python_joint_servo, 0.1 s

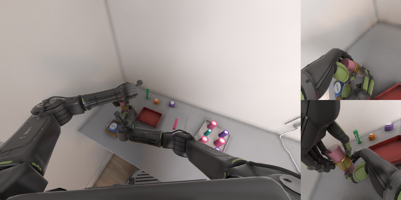R joints 36 -8 -81 69 -33 -77 163, 517 147 53, 69 54 -48, 61 -79 -2, 39, tips 15 20 124, 24 74 126, 6 74 125, -10 43 56, -22 42 51. L joints 70 25 -87 92 38 -105 119, 525 150 108, 2 0 -100, -59 -81 -1, 39, tips 17 -21 124, 21 -75 126, 3 -76 125, -12 -68 122, -27 -70 109. Torso joints 454. Base. Head -3 50. Camera 99 -4 639, 65 -4 -76, -6 -100 0
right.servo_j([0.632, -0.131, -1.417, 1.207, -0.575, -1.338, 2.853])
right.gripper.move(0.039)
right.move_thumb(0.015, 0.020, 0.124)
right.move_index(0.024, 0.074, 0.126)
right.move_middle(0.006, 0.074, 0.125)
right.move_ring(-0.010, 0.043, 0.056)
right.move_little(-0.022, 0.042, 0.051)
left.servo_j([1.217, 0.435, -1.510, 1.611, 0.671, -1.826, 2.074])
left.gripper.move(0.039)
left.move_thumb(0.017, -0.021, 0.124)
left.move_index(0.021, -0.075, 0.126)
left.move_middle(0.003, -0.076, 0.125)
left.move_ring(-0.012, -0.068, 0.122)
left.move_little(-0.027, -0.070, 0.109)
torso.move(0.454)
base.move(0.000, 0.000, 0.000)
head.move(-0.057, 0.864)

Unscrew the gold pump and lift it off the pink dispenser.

right.servo_j([0.630, -0.135, -1.417, 1.195, -0.573, -1.335, 2.856])
right.gripper.move(0.024)
right.move_thumb(0.019, 0.058, 0.110)
right.move_index(0.021, 0.051, 0.119)
right.move_middle(0.005, 0.054, 0.118)
right.move_ring(-0.010, 0.044, 0.055)
right.move_little(-0.021, 0.042, 0.051)
left.servo_j([1.213, 0.447, -1.519, 1.625, 0.668, -1.805, 2.051])
left.move_thumb(0.017, -0.019, 0.124)
left.move_index(0.022, -0.076, 0.126)
left.move_middle(0.003, -0.077, 0.125)
left.move_ring(-0.012, -0.070, 0.122)
left.move_little(-0.027, -0.071, 0.109)
head.move(-0.054, 0.863)
